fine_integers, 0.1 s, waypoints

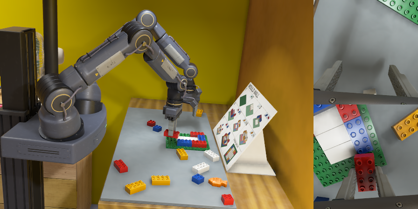R 459 120 74, 0 0 -100, -23 -97 0, 31. L 518 352 75, 0 0 -100, -90 -45 0, 80. Base. Camera 475 -1299 666, -6 95 -32, 99 9 7
45881,12043,7395,31159,-3605,-13,3054,51848,35213,7536,26712,-16536,47,7955,0,0,0

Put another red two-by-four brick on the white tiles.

50164,20449,7395,31409,230,19,1786,48074,43917,7536,28663,-12922,-39,7956,12,-14,0
